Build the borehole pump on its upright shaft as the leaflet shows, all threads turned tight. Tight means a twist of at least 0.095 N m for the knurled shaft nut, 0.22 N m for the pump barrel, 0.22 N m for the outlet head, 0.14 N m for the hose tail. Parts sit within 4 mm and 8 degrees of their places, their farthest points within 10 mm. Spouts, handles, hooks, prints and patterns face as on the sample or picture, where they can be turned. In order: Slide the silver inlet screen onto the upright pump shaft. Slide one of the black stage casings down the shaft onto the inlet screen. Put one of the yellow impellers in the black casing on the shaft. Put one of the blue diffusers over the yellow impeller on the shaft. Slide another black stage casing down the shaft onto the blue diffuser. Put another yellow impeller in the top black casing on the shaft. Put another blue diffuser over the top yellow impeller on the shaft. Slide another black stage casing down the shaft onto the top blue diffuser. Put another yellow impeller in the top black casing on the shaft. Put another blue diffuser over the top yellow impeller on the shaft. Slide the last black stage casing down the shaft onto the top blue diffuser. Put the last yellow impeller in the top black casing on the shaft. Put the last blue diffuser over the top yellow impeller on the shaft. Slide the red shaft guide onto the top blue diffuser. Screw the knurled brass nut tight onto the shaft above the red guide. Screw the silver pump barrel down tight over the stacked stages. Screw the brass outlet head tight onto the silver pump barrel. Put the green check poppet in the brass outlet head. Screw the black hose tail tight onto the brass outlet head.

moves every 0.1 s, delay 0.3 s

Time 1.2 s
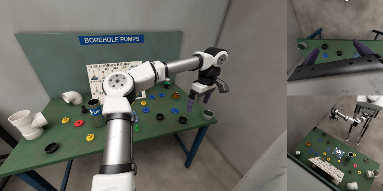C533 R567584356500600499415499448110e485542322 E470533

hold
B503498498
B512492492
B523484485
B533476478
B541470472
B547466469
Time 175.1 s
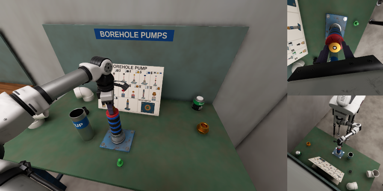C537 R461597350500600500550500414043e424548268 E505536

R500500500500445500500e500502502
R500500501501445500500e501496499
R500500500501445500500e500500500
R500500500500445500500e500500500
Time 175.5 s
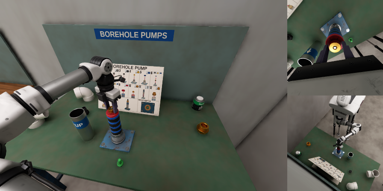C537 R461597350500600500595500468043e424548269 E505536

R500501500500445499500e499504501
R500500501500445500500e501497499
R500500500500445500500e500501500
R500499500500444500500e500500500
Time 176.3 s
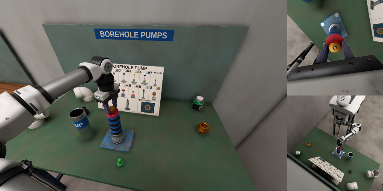C537 R461597351500600500524500597043e425547268 E505536

R500500500500457500500
R499501500500470500500
R500500500500486500500e501497499
hold
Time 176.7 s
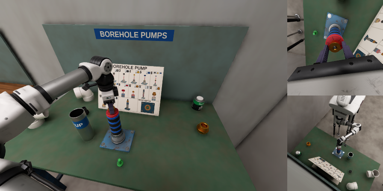C537 R461597350500600500452500588043e425547268 E505536

hold
R500500500500501500480
hold
R500500500500500500500
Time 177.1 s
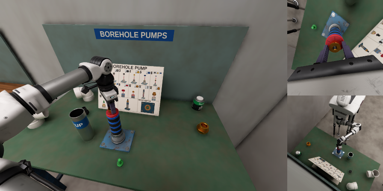C537 R461597351500600500441500581043e425546268 E505536

hold
hold
hold
R499500501500508500500
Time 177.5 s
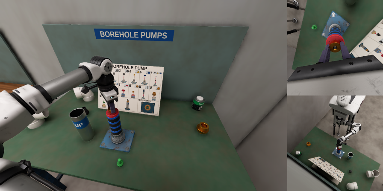C537 R461597350500600500441500581032e425546268 E505536

R499500501500522500500
R499500501500537500500
R500500501500548500500
R500500501500554500500
R500500501500556501500e495520506
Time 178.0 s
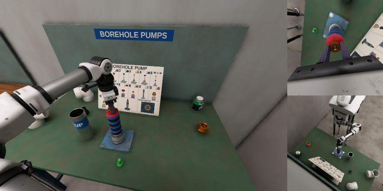C537 R461597350500600500477500597032e424549269 E505536

R500500501500556501500
R500500501500556500500e499504501
R500500501500557500500
R500500500500557501500e500500500
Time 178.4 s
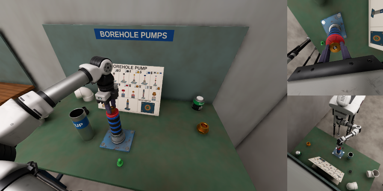C537 R461597350500600500547500588032e422557271 E505536

R500500500500556501500e501496499
R500500500500556501500
R500500500500555501500e501498501
R500500500500555501500e501496500
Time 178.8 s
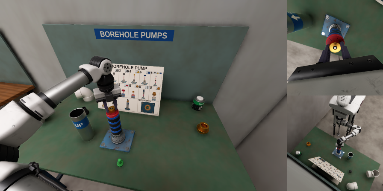C537 R461597350500600500597500524032e422556271 E505536

R500500500500556501500
R500500500500556501500e501498500
R500500500500556501500
R500500500500555501500e501494498
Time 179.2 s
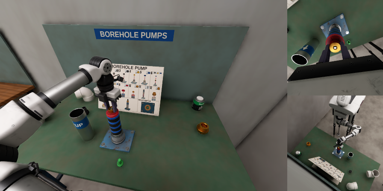C537 R461597350501600500583499445032e422558271 E505536

R500500499500555501500e500495497
R500500499500556501500
R500500499500556501500e500499499
R500500499500556501500
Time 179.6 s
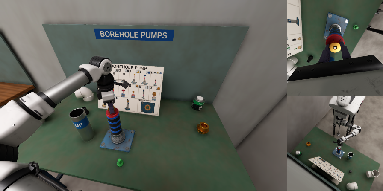C537 R461597350500600500505500400032e422556271 E505536

R499500500500556501500e500499499
R499500500500556500500e500497498
R499500500500555500500
R499500500500555501500e500499499
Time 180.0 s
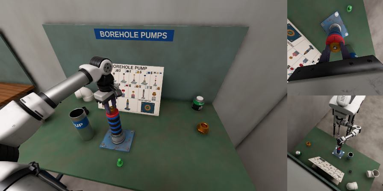C537 R461597350500600500429500429032e422557271 E505536

R499500500500551501500e501496499
R499500500500543501500
R499500500500530501500
R499500500500514501500
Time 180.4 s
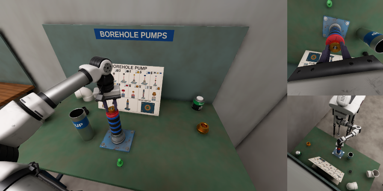C537 R461598350500600500400500499032e422556271 E505536

hold
hold
R499500500500500501511
hold
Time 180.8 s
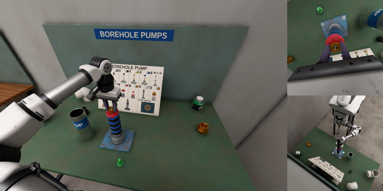C537 R461598350500600500402500520032e422558272 E505536

hold
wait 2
R500500500500499500500
R500500500500497500500
R500500500500485500500
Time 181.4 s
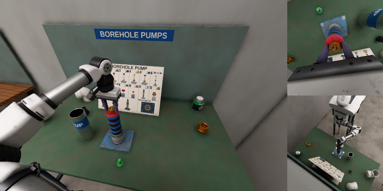C537 R461598350500600500402500519043e422558272 E505536

R500500500500470500500
R500500500500457500500
R500500500501449500500e504482494
R500500500501446500500
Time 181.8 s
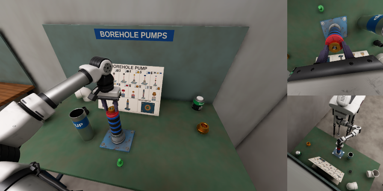C537 R461598350500600500400500497043e422557271 E505536

R501500499500445499500
R501500500500445499500
R500500500500445500500e501495498
R500500500501445500500e500501500
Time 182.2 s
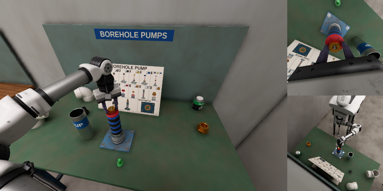C537 R461598350500600500440500420043e424549269 E505536

R501500500501445499500e499504501
R501500500500445499500
R500500500500445500500e500501501
R500500500500444500500e500500500
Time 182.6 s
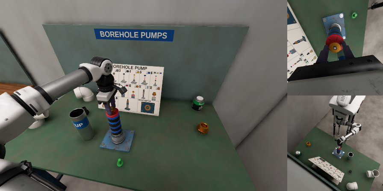C537 R461598350500600500508500400043e424548268 E505536

R500500500500444499500e499502500
R500499500500445500500e500500500
R500500500500445500500e499503501
R500500501501445500500e500500500
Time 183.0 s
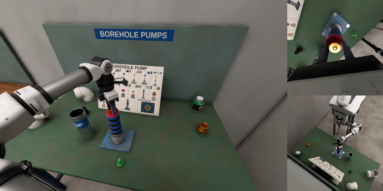C537 R461598350500600500579500439043e425548268 E505536

R500500501501445500500e501497499
R500500500500445500500e500501501
R500500500500445500500
R500500501500445500500e499501499
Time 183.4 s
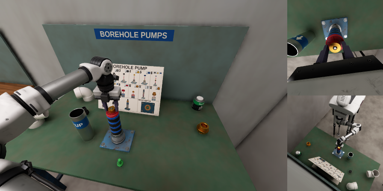C537 R461597351500600500599500516043e425547268 E505536

R500500500500444500500e499501499
R500501500500444499500e498505501
R499500500500445500500e500499499
R499500500500445500500e500500500
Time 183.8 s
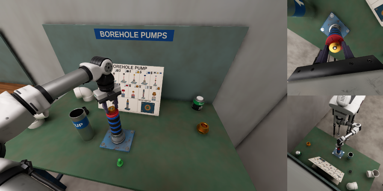C537 R461598351500600500555500584043e425547269 E505536

R500500500501446500500e500500500
R500500500501453500500
R500500500500463500500
R500500500500478500500
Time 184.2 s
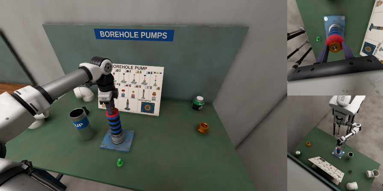C537 R461598351500600500476500597043e424548269 E505536

hold
hold
R500500500500500500480
hold
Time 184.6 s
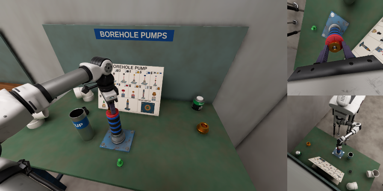C537 R461598351499600500444499583043e426544268 E505536

hold
hold
hold
hold
R499500501500503500500
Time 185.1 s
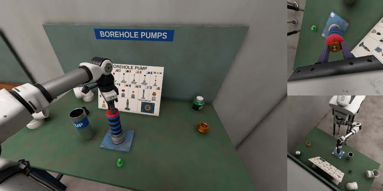C537 R461598350500600500444500583032e426544268 E505536

R499500501500515500500
R499500501500530500500
R499500501500543500500e494518505
R499500501500551500500
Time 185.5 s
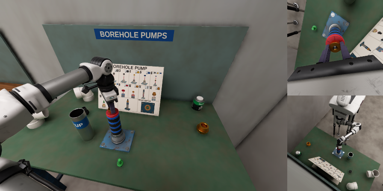C537 R461598350500600500457500590032e425545268 E505536

R499500501500555500500
R500500501500556500500
R500500501500556501500
R500500501500556501500e499508504
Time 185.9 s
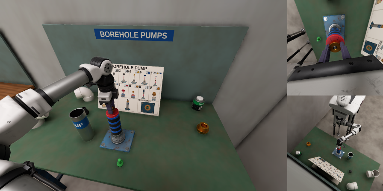C537 R461598350500600500530500595032e423553270 E505536

R500500501500556501500e500501501
R500500501500556501500
R500500501500556501500e501498500
R500500501500556501500
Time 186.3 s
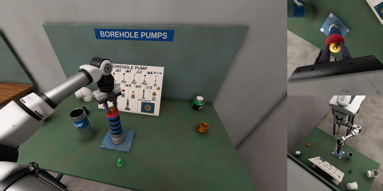C537 R461598350500600500586500551032e422557271 E505536

R500500500500556501500e500501501
R500500500500555501500e501495499
R500500500500555501500
R500500500500555501500e500499500
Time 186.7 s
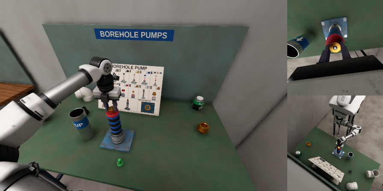C537 R461598350501600500592499461032e422558271 E505536

R500500500500556501500e501495499
R500500500500556501500e501498501
R500500500500555501500e501497499
R500500500501555501500
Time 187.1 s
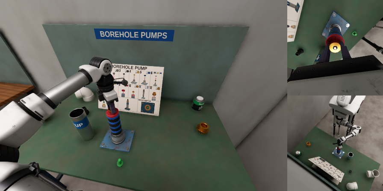C537 R461598350501600500534499406032e422557271 E505536

R500500500501555501500e500499499
R500500500500555501500e500496498
R500500500500555501500
R499500500500556500500e500499499
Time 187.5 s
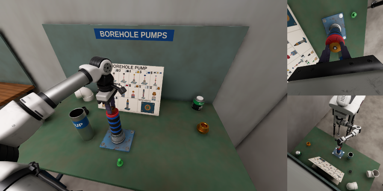C537 R461598350500600500464500407032e422557271 E505536

R499500500500556500500
R499500500500554501500e499506502
R499500500500547501500
R499500500500537501500
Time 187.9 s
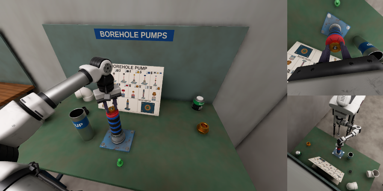C537 R461598350500600500407500464032e422557271 E505536

R499500500500521501500
hold
R499500500500501501500
hold
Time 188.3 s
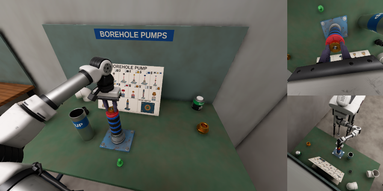C537 R461598350500600500402500518032e421561272 E505536

R499500500500500500511
hold
hold
hold
R500500500500497501500
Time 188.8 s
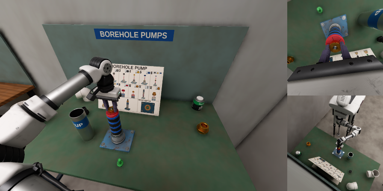C537 R461598350500600500402500519039e421561272 E505536

R500500500500485501500
R500500500500470500500
R500500500501457499500
R500500500501449499500
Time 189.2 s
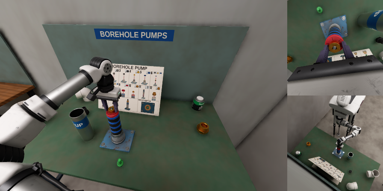C537 R461598350499600500400499510043e422560272 E505536

R500500499500446500500e504482495
R500499500500445500500
R501499500500445500500
R501500500500445499500
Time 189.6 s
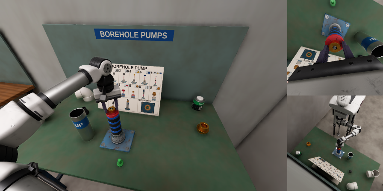C537 R461598350499600500425500434043e423554270 E505536

R501501500501445499500e503490496
R500500500501445500500e501496498
R500500500500444500500e499502500
R500500500500444499500e499502501
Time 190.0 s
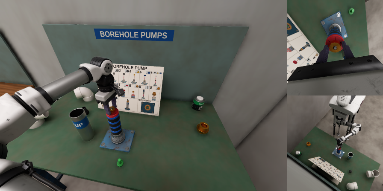C537 R461598350500600500497500400043e424548268 E505536

R500500500500445499500e501497499
R500500500500445500500e500500500
R500500500500445500500
R501500501501445500500e500501501
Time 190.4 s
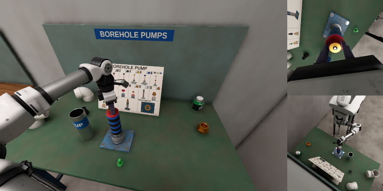C537 R461598350500600500572500431043e425547268 E505536

R500499500501445500500e500501500
R500500500500445500500e498506502
R500500500500445500500
R500500501500445499500e500499500
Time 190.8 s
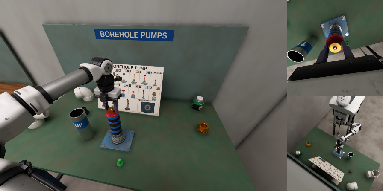C537 R461598350500600500600500506043e425547268 E505536

R500500500500444500500e500501500
R500501500500444500500e501499500
R500500500500445500500e500500500
R499499500501445500500e500500501
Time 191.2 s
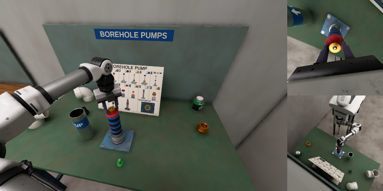C537 R461598351500600500571500571043e425548269 E505536

R499500500501445500500e498504500
R500500500500446500500
R500500500500453499500
R500500500500462500500
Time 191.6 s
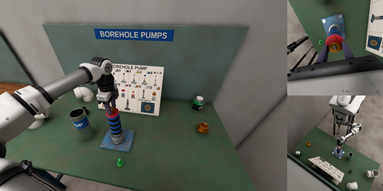C537 R461598351500600500496500600043e424548269 E505536

R500500500500478500500
hold
hold
R499500500500500500480
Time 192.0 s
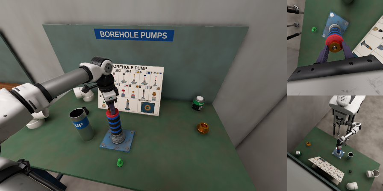C537 R461598351500600500444500583043e426543268 E505536

hold
R500500500
hold
hold
hold
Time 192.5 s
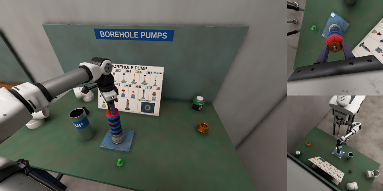C537 R461598350500600499443500582032e426543268 E505536

R499500501501503500500
R499500501501514500500e497509502
R500500502500528500500
R500500502500540500500
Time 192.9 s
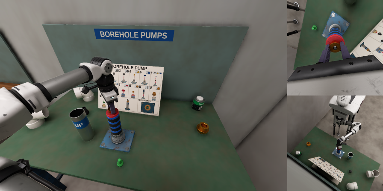C537 R461598350500600500445500583032e426543268 E505536

R500500502501548500500
R500500501501551500500
R500500501500552500500
R500500501500552500500
